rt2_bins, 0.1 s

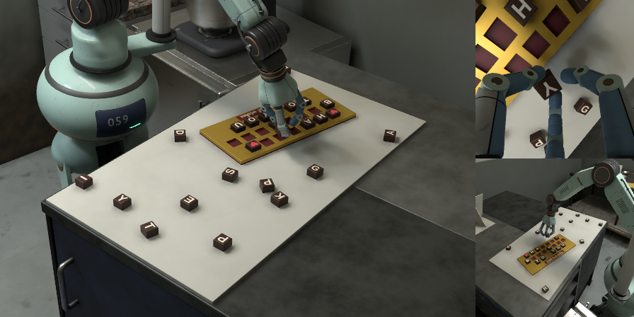R 509 242 1000, 2 29 -96, 93 34 12, 25, tips 0 -21 147, 14 8 144, -20 13 147. Base. Camera 1744 -713 1962, -69 46 -56, 54 84 3

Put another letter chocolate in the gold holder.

0 121 124 123 130 127 142 236 128 128 128 128 128 128 128 128 128 128 128 128
